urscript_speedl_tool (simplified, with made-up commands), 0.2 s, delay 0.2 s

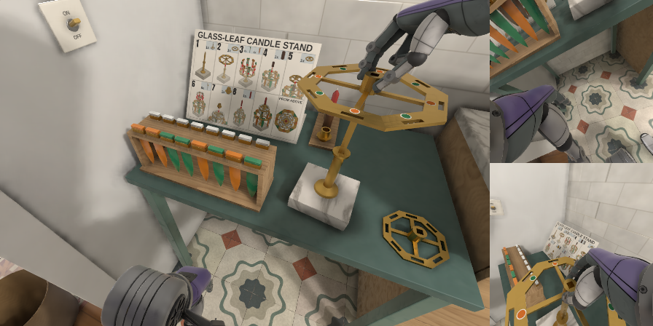R 206 155 343, -42 91 -5, -18 -2 98, 20, tips 16 30 124, 23 65 125, 5 65 125, -10 43 56. L -91 512 93, -5 94 -34, -14 -34 -93, 96, tips 15 12 123, 21 -106 124, 4 -106 125, -13 -107 122. Base. Camera 1217, 0 71 70, 100 0 0

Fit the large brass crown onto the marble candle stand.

right: speedl(in_tool([-0.007, -0.003, 0.023, 0.00, -0.01, -0.07]), a=5)
right: rq_move(243)
right: set_thumb([0.000, 0.000, 0.000])
right: set_index([0.000, 0.000, 0.000])
right: set_middle([0.000, 0.000, 0.000])
right: set_ring([0.000, 0.000, 0.000])
left: speedl(in_tool([0.000, 0.000, 0.000, 0.00, 0.00, 0.00]), a=5)
left: rq_move(0)
left: set_thumb([0.000, 0.000, 0.000])
left: set_index([0.000, 0.000, 0.000])
left: set_middle([0.000, 0.000, 0.000])
left: set_ring([0.000, 0.000, 0.000])
set_base([0.000, 0.000, 0.00])
